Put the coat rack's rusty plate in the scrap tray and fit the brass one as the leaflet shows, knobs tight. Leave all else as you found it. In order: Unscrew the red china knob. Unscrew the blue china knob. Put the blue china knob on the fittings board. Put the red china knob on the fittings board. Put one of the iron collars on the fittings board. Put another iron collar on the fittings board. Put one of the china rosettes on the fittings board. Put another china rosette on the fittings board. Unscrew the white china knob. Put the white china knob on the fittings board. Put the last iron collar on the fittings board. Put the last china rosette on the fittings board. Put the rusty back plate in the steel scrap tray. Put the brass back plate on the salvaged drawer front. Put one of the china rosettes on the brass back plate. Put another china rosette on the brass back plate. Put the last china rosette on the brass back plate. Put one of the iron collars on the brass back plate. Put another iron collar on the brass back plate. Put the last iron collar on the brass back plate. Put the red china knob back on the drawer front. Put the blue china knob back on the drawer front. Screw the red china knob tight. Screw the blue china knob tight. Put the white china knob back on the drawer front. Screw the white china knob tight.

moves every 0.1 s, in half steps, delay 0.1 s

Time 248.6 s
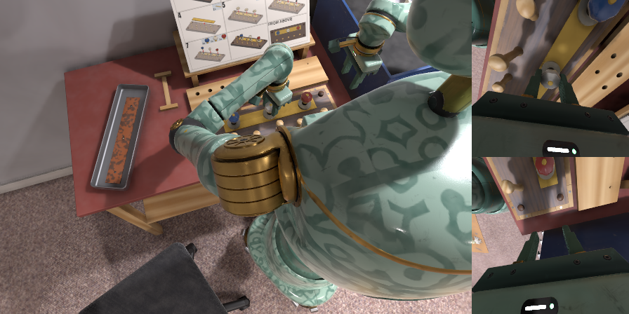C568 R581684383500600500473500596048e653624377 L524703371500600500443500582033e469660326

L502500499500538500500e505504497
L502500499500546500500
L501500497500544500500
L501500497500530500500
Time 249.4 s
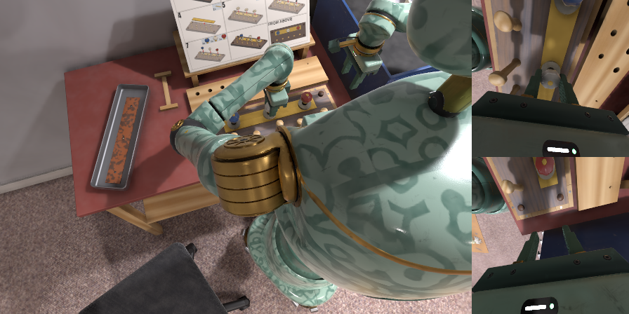C568 R581684383500600500473500596048e653624377 L524703371500600500474500596033e469660325

hold
hold
L497494499
L499478498
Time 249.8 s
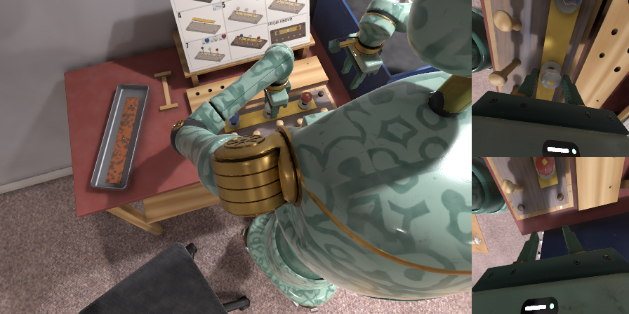C568 R581684383500600500473500596048e653624377 L524703371500600500474500597047e469660325

L499458498
L497440497
L489428494e473454528
L471434480498500501500e459456512
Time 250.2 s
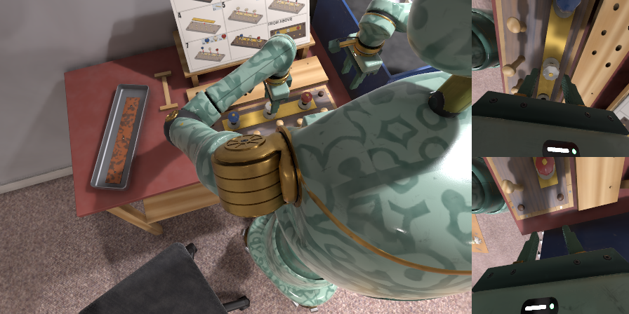C568 R581684383500600500473500596048e653624377 L524693371500600500475500597047e466655329

L452446467
L435454455
L428458449
L439466458
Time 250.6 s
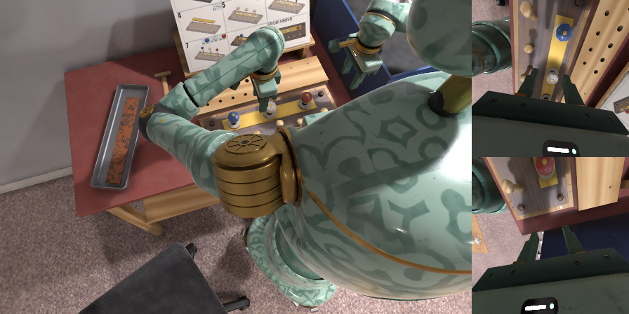C568 R581684383500600500473500596048e653624377 L512681363500600500475500597047e455646328

L455476470
L477488484
hold
hold
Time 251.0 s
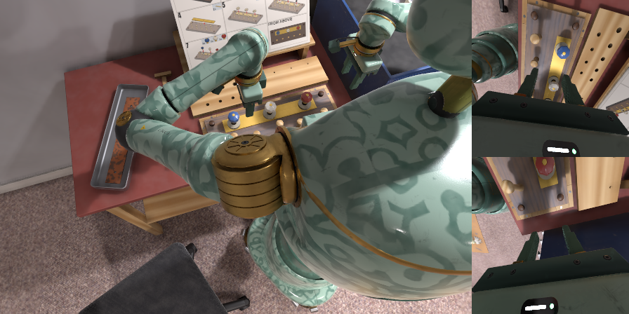C568 R581684382500600500473500596048e653624377 L505677358500600500475500597047e445640321

hold
hold
hold
hold
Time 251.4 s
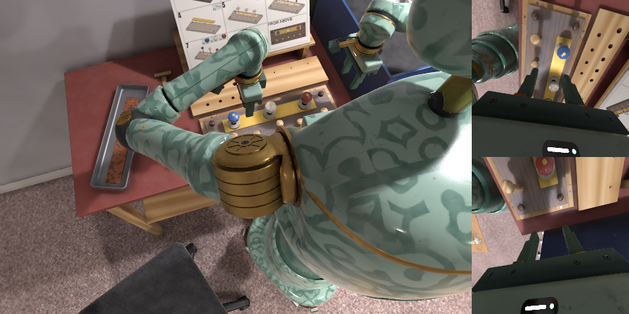C568 R581684383500600500473500596048e653624377 L505677358500600500475500597047e445640321

hold
hold
hold
hold
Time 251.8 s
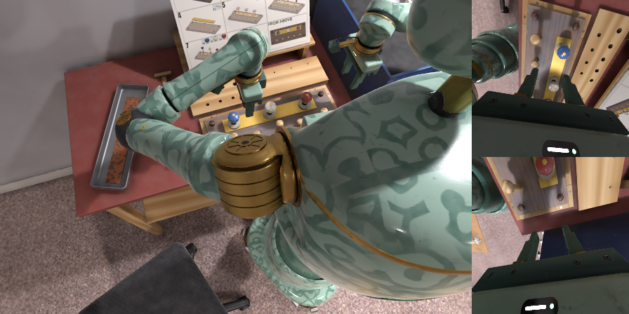C568 R581684383500600500473500596048e653624377 L505677358500600500475500597047e445640321

done
